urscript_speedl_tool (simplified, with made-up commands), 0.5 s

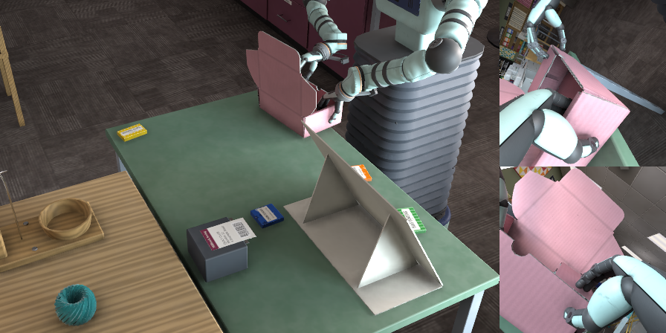R 168 1031 1903, -43 78 -45, -65 -62 -44, 32, tips 13 21 103, 18 63 105, 5 69 105. L 247 1070 1713, -17 98 -13, 60 0 -80, 19, tips 12 -27 103, 17 -58 104, 4 -58 104. Base. Camera 1901, 0 59 81, 100 0 0

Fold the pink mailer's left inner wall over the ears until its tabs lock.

right: speedl(in_tool([0.000, 0.000, 0.000, 0.00, 0.00, 0.00]), a=5)
right: rq_move(201)
right: set_thumb([0.000, 0.000, 0.000])
right: set_index([0.000, 0.000, 0.000])
right: set_middle([0.000, 0.000, 0.000])
left: speedl(in_tool([0.003, 0.010, 0.001, 0.32, 0.00, 0.00]), a=5)
left: rq_move(250)
left: set_thumb([0.000, 0.000, 0.000])
left: set_index([0.000, 0.002, 0.000])
left: set_middle([0.000, 0.000, 0.000])
set_base([0.000, 0.000, 0.000])
